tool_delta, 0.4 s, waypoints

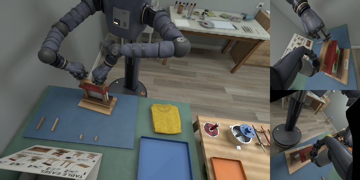R -300 626 564, 0 100 0, 91 1 41, 21, tips 14 29 124, 23 65 125, 6 66 125, -10 43 56, -22 42 51. L -164 617 528, 0 100 0, 88 0 48, 21, tips 15 -29 124, 23 -64 125, 6 -65 125, -10 -43 56, -22 -42 51. Base. Camera 922, 5 80 60, 100 -6 0

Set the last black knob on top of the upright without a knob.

R500500502500500500485t502521493i498487496m500492497r500500500l500500500 L500500508500500500485t501482495i499507498m500510496r500500500l501501501 B500500500
